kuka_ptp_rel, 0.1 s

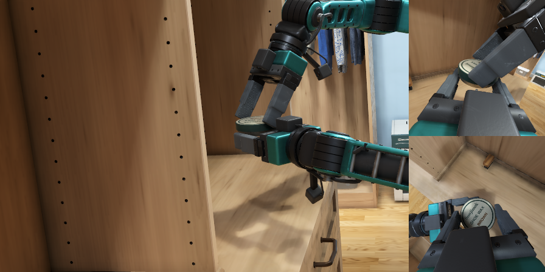R joints 103 -12 -91 56 -92 63 -154, 546 203 187, 40 40 -83, 71 -71 0, 80. L joints 26 60 -31 107 134 -16 -69, 545 204 148, 71 -71 0, -71 -71 0, 74. Torso joints 242. Camera 290 1395 416, 28 -94 -21, -96 -27 -10

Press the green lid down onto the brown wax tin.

R: PTP_REL {A1 -0.02, A2 -0.26, A3 0.23, A4 -0.67, A5 0.42, A6 0.37, A7 -0.57}
R: GRIP(60.0)
L: PTP_REL {A1 -0.04, A2 -0.01, A3 0.05, A4 0.00, A5 0.00, A6 -0.02, A7 -0.01}
L: GRIP(94.0)
